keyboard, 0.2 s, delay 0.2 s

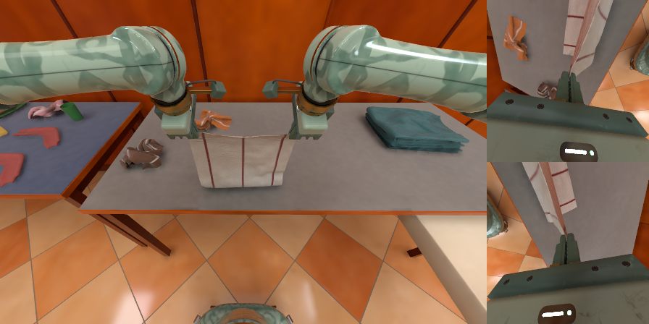R 133 266 341, -1 92 39, 1 -39 92, 2. L -130 266 344, 0 92 40, 1 40 -92, 2. Base. Head 0 48. Camera 1287, 0 74 67, 100 0 0

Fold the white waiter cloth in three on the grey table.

R> f14 s13 k1 x2 L> f13 s12 k1 x2
